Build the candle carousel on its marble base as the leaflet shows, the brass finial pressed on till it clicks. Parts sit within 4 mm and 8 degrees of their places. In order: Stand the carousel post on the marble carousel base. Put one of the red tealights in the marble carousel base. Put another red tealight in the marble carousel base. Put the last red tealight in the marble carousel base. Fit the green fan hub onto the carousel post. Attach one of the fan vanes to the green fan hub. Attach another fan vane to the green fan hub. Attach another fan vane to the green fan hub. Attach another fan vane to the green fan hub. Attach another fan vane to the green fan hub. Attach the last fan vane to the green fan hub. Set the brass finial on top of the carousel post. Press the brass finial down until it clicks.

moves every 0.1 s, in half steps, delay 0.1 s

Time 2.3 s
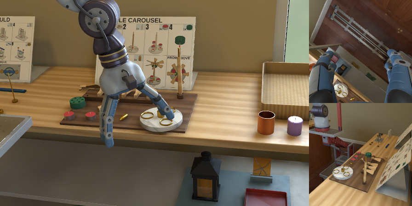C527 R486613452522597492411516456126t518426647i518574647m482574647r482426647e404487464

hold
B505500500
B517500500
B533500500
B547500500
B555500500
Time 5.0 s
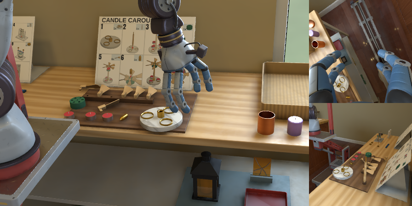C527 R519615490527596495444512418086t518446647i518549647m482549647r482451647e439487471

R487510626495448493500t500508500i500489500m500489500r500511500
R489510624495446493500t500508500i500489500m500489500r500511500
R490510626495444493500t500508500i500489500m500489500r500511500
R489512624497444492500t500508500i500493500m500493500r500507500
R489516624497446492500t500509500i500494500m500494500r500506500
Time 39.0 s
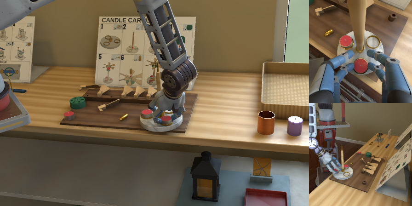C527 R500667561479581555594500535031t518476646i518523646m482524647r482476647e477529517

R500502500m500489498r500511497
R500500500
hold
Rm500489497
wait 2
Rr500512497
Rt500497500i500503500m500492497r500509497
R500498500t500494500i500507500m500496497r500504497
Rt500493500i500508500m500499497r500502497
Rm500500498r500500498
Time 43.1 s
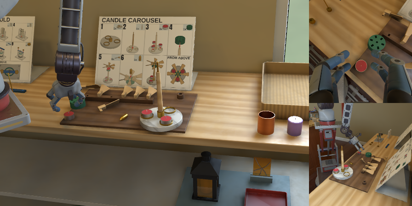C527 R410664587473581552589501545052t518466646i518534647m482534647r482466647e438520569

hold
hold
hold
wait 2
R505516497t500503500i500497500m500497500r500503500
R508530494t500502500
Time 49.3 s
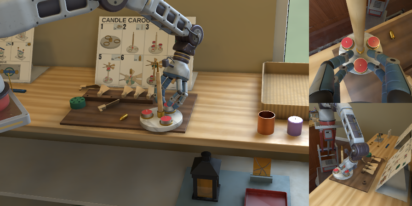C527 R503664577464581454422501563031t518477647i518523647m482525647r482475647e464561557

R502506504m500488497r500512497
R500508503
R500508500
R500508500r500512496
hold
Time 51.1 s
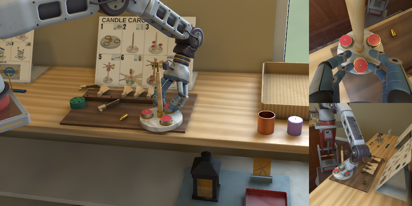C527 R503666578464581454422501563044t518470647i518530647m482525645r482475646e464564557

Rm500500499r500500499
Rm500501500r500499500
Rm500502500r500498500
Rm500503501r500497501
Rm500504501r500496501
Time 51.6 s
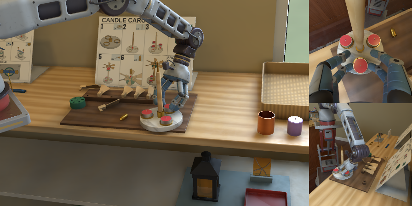C527 R503666578464581454422501563047t518469647i518531647m482527645r482473645e464564557

Rm500504501r500496501
R500498500m500503501
hold
hold
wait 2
R503482505
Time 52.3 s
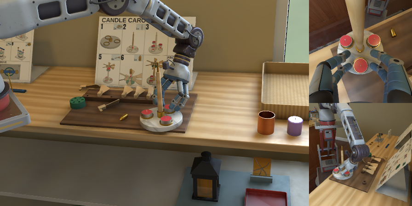C527 R503666578464581454422501563047t518469647i518531647m482531646r482469646e464563557

R507464514t500502500i500498500m500499500r500501500
R501448533501498498500t500505500i500495500m500495500r500504500
R488448551505498497500t500505500i500495500
R456462557512498492500t500504500i500495500m500495500r500504500
R427482551517496486500
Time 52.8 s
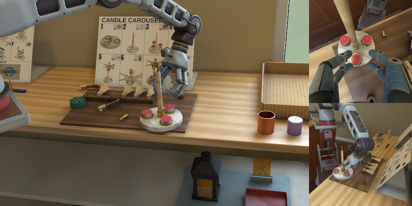C527 R500655587467584457421501562036t518474647i518526647m482527646r482473646e460554561

R409494538523496483500t500506498i500492498m500492498r500508498
R404502520527496481500t500501500i500499500m500499500r500502500
R403506499528494479500r500500501
R403514475529494478500t500497501i500503501
R407522449532494478500
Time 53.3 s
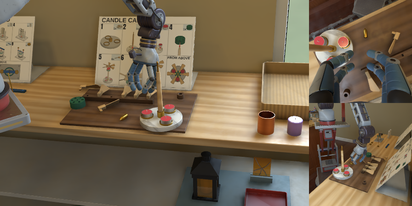C527 R478656592483595474419501558031t518476646i518524646m482524646r482476646e449528563

R415528430532494480500t500499500
R426536421528494482500
R446534430522496487500
R466526450513498490500
R482514472507500495500
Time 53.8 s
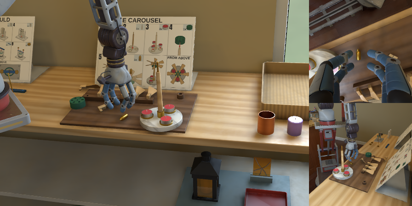C527 R460664576499600498416500554034t518475647i518525647m482524646r482475647e443511558

R490508487
hold
hold
hold
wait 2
R504512498500498500500
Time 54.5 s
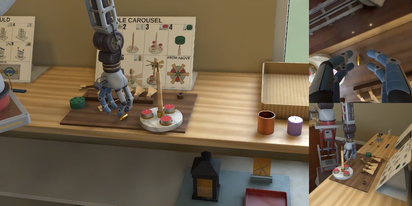C527 R459666573500600500416501555034t518475647i518525647m482524646r482475647e444511557

R507524498t500502500i500498500m500499500r500502500
R508532497t500505500i500496500m500496500r500505500
R505532497t500503499i500494499m500495499r500505499
R504530498t500501500i500499500m500500501r500501500
R500524500i500499500m500500501r500501500
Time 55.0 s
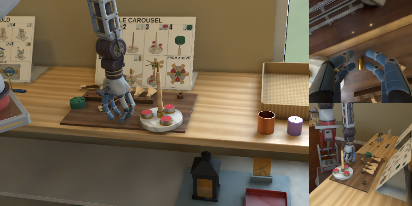C527 R460672572500600499416500554026t518479646i518520646m482521646r482479646e446516559

R500512500t500504500i500495499m500495499r500505499
R500504500t500501500i500500501m500498500r500501500
Ri500501500
Rt500501500i500500501m500499500r500500501
Rt500504500i500495500m500496500r500504500
Ri500495500m500495500
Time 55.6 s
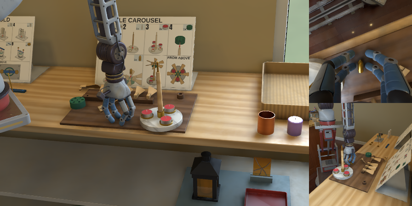C527 R460675572500600500416500554024t518480646i518519647m482520647r482481646e448519560

Rt500504500i500494500m500495500r500505500
Rt500504500i500495500m500495500r500505500
Rt500504500i500495500m500495500r500505500
Rt500504501i500494500m500500499r500499500
Rt500504500i500494499m500500499r500499499
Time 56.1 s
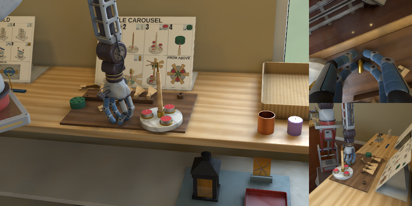C527 R460674572500600500416500554008t518487646i518512647m482514647r482485647e447519560

Rt500505500i500494499
Rt500505500i500495500
Rt500505500
Rt500502499i500497499m500497499r500504499
Rt500505497i500493496m500492497r500509497
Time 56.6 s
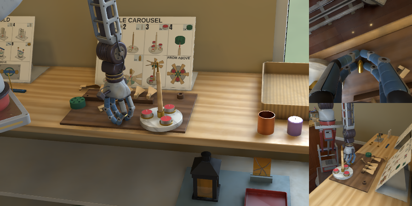C527 R460674572500600499416501554000t518493647i518506647m482515646r482484646e448519560

Rt500508495i500488493m500487495r500513495
Ri500488494m500487495
Rr500512495
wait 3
Rt500504498i500493496m500492497r500508497
Rt500501499i500498499m500497499r500503499
Rt500501499
Rt500501499i500498499
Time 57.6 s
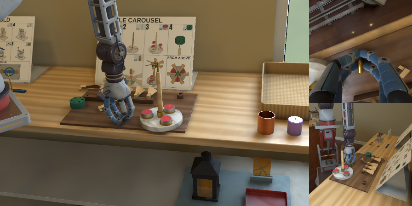C527 R460675572500600500416500554000t518493646i518505646m482514646r482485646e448519560

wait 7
Ri500497499
Rt500503500
hold
Rt500503499
R500492500
R500476500
R499462502500502500500t500502499
R497456503500506500500
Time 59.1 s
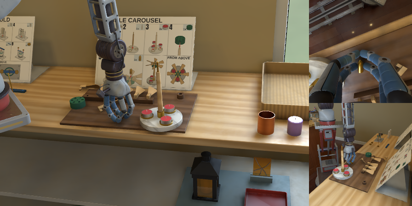C527 R460671572500600500416501554000t518493646i518506646m482514646r482485646e447517559

R496462505500518500500
R496476507500538500500
R495488509500554500500
R494496510500564500500
R494498510500568500500
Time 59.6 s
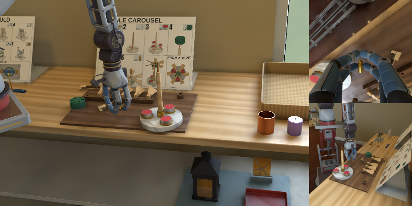C527 R459664574501600499441501581000t518493646i518506646m482514646r482485646e443510557

R494500510502568501500
R495500509502568501500
R495500509500570500500
R495500509500570500500
R495500509500568500500
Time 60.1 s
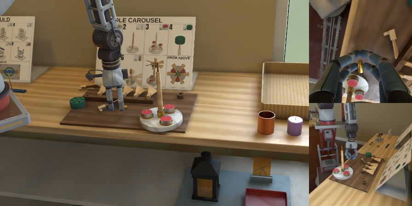C527 R457664577500600500500500600000t518493646i518506646m482514646r482485646e441510559

R496500507500568500500
R494500508500570500500
R494500508500570500500
R496500507500568500500
R496502507500568500500
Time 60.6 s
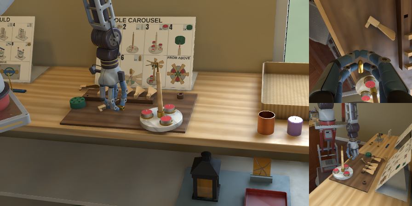C527 R456664579500600499558501581000t518493646i518506646m482514646r482485646e440511560

R496502507501570498500
R495502509501570498500
R495502506500570500500
R494502508500568500500
R495502509500568500500
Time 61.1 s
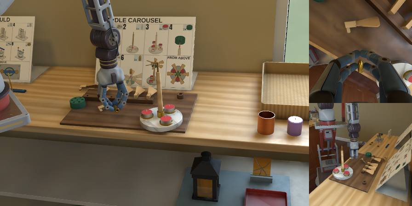C527 R455665581500600499595500531000t518493646i518506646m482514646r482485646e439511562

R495502509500568500500
R496504507500570500500
R495504509500570500500
R495504509500570500500
R494506508500566500500
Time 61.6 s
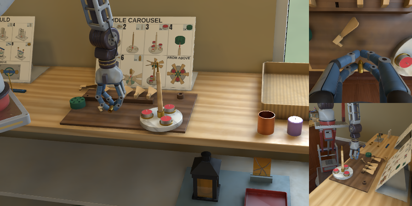C527 R454666583500600499597500475000t518493646i518506646m482514646r482485646e438512563

R492508506500562500500
R490514502500548500500
R487520497500526500500
R488522492
R492514494
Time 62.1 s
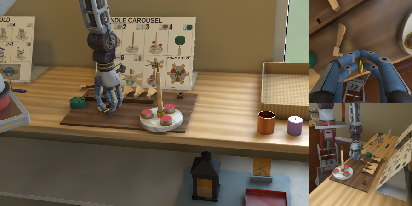C527 R451670583500600499579500439000t518493646i518506646m482514646r482485646e438516566

hold
hold
R500500500
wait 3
R500502500
R500506500
R500510500
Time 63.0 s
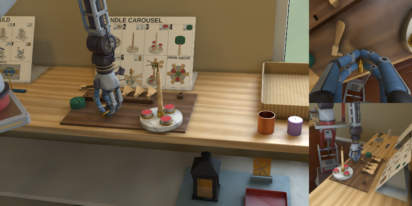C527 R450671583500600499579500439000t518493646i518506646m482514646r482485646e438517566

R500512500
R500512500
R500510500
R500508500
R500508500
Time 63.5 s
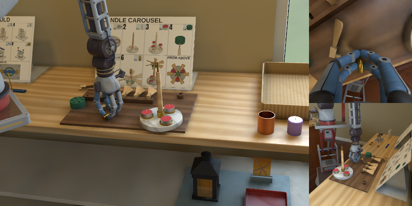C527 R450674583500600499579500439000t518493646i518506646m482514646r482485646e439519567

R500508500
R500506500
R500500500t500504499i500494498m500494498r500506498
Rt500507497i500489495m500489496r500511496
Rt500508496i500488494m500487495r500512495
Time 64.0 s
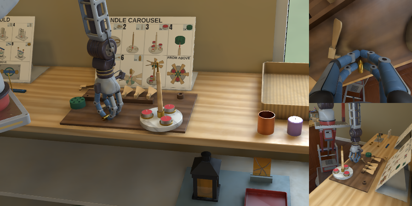C527 R450675583500600499579500439000t518493646i518505646m482513646r482486646e439520567

Rm500488495
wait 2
Rt500507497
Rt500503498i500495497m500493497r500508497
Rt500492500i500508500m500501499r500499499
Rt500485501i500517501m500508501r500493501
Rt500486501i500517502m500509501r500492501
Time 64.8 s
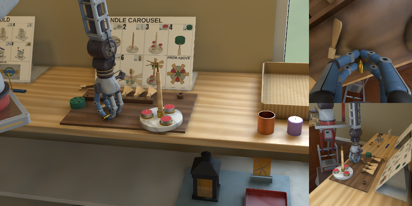C527 R450675583500600499579500439009t518486646i518511645m482516646r482484646e439520567

Rr500493501
Rt500496500i500504500m500503500r500497500
Rt500498500r500499500
hold
Rt500500501
Rt500502500i500497499m500497499r500503499
Rt500505499i500491498m500491498r500508498
Rt500501500i500501500m500501500r500500501
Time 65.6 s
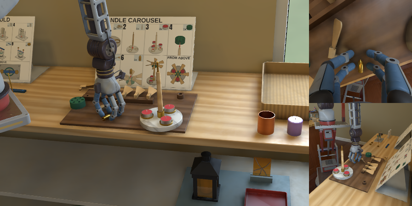C527 R450675583500600499579500439026t518478647i518520646m482520646r482479646e439520567

R500498500m500503501r500497501
R499484502
R496468505t500498500i500503501
R483454523508494494500t500495500i500505500m500505500r500495500
R469450542518486489500t500492500i500508500m500508500r500492500
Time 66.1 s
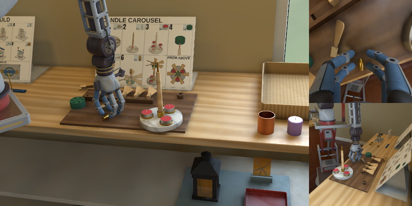C527 R450670584500600500579500439028t518478646i518522646m482522646r482478647e436514566

R462458544519484487500t500490500i500510500m500510500r500490500
R468470538519488490500t500490500i500511500m500511500r500489500
R467476535518490492500t500489500i500511500m500512500r500489500
R467476535518488492500t500489500i500512500m500512500r500488500
R462478536519486490500t500491500i500510500m500510500r500490500
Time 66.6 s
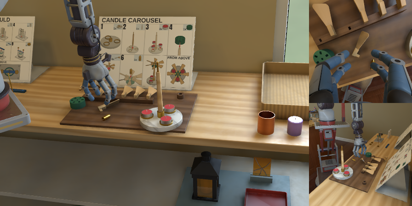C527 R441661595509598517586501449059t518462647i518537646m482537647r482463647e425506568

R435482545526482485500
R409490551531476485500
R400506549530474486500
R412520541526476491500
R439526532518484494500
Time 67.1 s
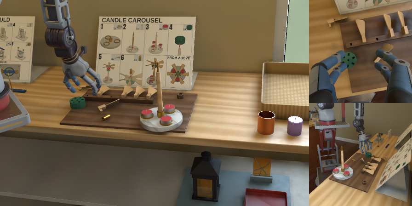C527 R422659607515590541594500466074t518455647i518545646m482545647r482455647e410509577

R468522522510492498500
R487514512504496498500
R496506505
hold
hold
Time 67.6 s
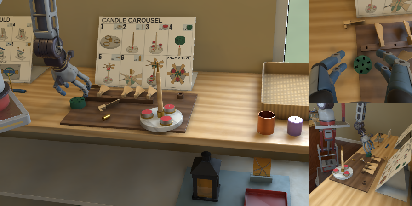C527 R415663612514587548596500472074t518455647i518545646m482545647r482455647e407514581

hold
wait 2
R503512497
R504522495500498500500t500502500i500498500m500498500r500502500
R507530495t500501500
R505532497t500505500i500492500m500492500r500507500
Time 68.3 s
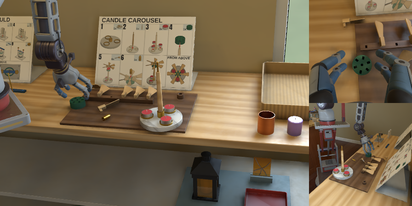C527 R416666611514587548596500473072t518456647i518544646m482544647r482456647e408516582

R504528501t500501500i500499500m500499500r500501500
R502522501t500502500i500498500m500498500r500502500
R500512500i500501500m500501500r500499500
R500506500
hold
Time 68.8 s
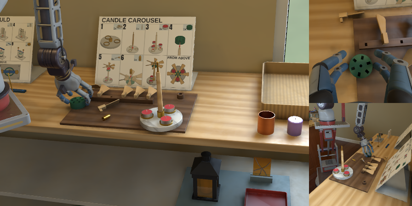C527 R417671611514587548596500473066t518459647i518541646m482541647r482459647e410523584

Rt500502500i500498500m500498500r500502500
Rt500505500i500495500m500495500r500505500
Rt500505500
Rt500504500i500495500m500495500r500505500
Rt500504499i500494499m500494499r500506499
Rt500507498i500489498m500489498r500511498
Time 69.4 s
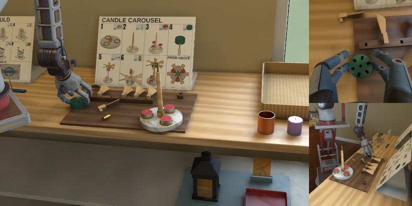C527 R417671611514587548596500473053t518465646i518534646m482536647r482464647e410523584

Rt500500501i500500501m500499500r500501500
Rt500498501i500503501r500501500
Ri500505501
Rm500498500r500502500
hold
R500498500
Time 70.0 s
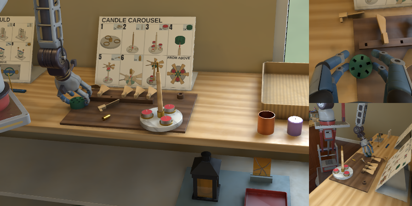C527 R417671611514587548596500473052t518466647i518534646m482536647r482464647e410523584

R500484500r500503500
R501466498m500497500
R508450494500502500500
R520442488500504500500r500503500
R539430476500510500500
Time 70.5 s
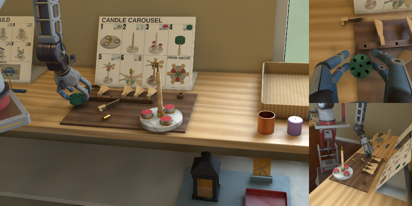C527 R418663610514586548596500472053t518466647i518534646m482536647r482464647e410513579

R554422465500516500500m500496500r500504500
R563416457500520500500
R566416456499522502500
R570416455500526500500m500496499r500504499
R573422452500528500500
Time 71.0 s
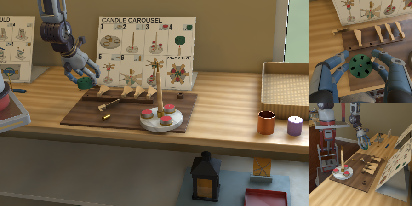C527 R433643600521587545590501457053t518466647i518534646m482535647r482465647e416493560

R577430447498528499500
R584438445498528499500
R588450443500528500500m500495499r500505499
R590458440500530500500
R593460440498528499500
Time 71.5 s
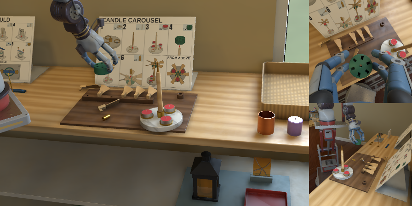C527 R455626586532587539577501436053t518466647i518534646m482535647r482465647e421480540

R592458439498526499500
R593458440500526500500
R592458442500524500500
R586460445498518499500
R579466454498514499500
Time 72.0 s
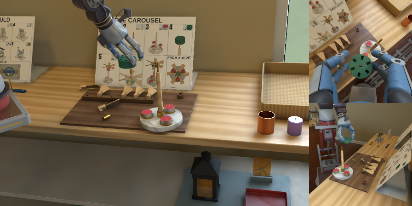C527 R479616570539587530560501420053t518466647i518534646m482535647r482465647e424475525

R559482477m500494499r500505499
R539496497
R520500504r500506499
R510502501
hold
